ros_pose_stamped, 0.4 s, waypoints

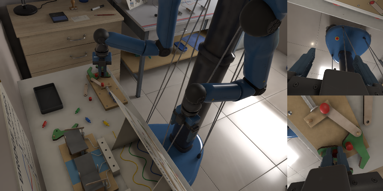R 328 -336 42, 0 0 -100, 89 -46 0, 14. L 223 189 70, 0 0 -100, 0 -100 0, 94. Base. Camera 750 521 838, -46 -54 -71, -82 57 10
right_pose: {position: {x: 0.3284, y: -0.3365, z: 0.0420}, orientation: {x: -0.854, y: -0.521, z: -0.001, w: 0.000}}
right_gripper: {position: 0.0138}
left_pose: {position: {x: 0.2227, y: 0.1894, z: 0.0702}, orientation: {x: -1.000, y: 0.000, z: 0.000, w: 0.000}}
left_gripper: {position: 0.0940}
base: {forward: 0.0000, left: 0.0000, turn_left: 0.000}

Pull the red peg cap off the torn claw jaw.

right_pose: {position: {x: 0.3293, y: -0.3368, z: 0.0591}, orientation: {x: -0.854, y: -0.521, z: -0.002, w: -0.001}}
right_gripper: {position: 0.0005}
left_pose: {position: {x: 0.2225, y: 0.1896, z: 0.0705}, orientation: {x: -1.000, y: 0.000, z: 0.000, w: 0.000}}
base: {forward: 0.0001, left: 0.0000, turn_left: 0.000}
